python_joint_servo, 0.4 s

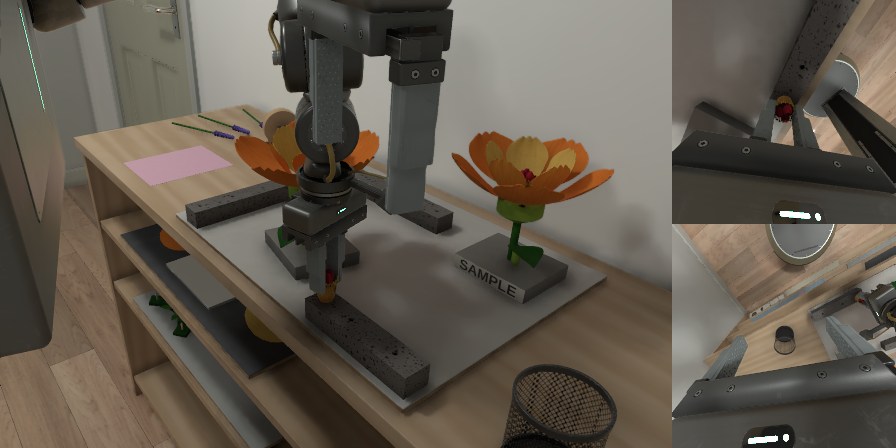R joints 142 37 -102 138 -70 42 -166, 343 -217 1243, 0 0 -100, 0 100 0, 110. L joints 107 0 -124 113 -53 4 -42, 419 46 966, 0 0 -100, -87 -49 0, 24. Torso joints 810. Base. Camera 201 -524 1371, 33 82 -47, 93 -37 1
right.servo_j([2.479, 0.638, -1.780, 2.406, -1.229, 0.733, -2.891])
right.gripper.move(0.110)
left.servo_j([1.867, 0.002, -2.159, 1.972, -0.926, 0.063, -0.728])
left.gripper.move(0.024)
torso.move(0.810)
base.move(0.000, 0.000, 0.000)

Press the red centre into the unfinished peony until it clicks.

left.servo_j([1.947, 0.028, -2.105, 2.012, -0.951, 0.135, -0.701])
left.gripper.move(0.020)
